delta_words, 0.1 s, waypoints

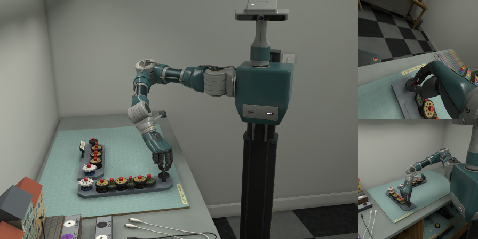R -66 621 1282, 0 100 0, 71 0 -71, 8, tips 15 36 124, 23 59 125, 6 58 125, -10 41 62, -21 39 56. Base. Camera 702, 0 32 95, 100 1 0

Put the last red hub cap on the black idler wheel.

R down 8 close 8t500503499i500499500m500498499r500500501l500500500 B500500500
